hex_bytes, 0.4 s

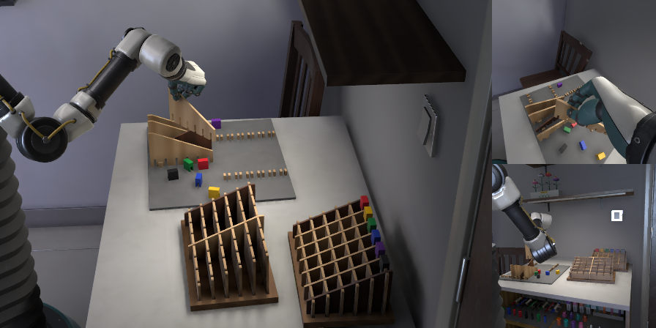R -172 848 1693, -24 92 32, 73 -5 68, 0, tips 15 38 124, 23 52 126, 6 53 126, -10 43 56, -22 42 51. Base. Camera 1067, -1 53 85, 100 1 0

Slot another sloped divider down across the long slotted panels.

4626E163657B7B2DB5FFF800800800800800800800800800800800800800800800800800800
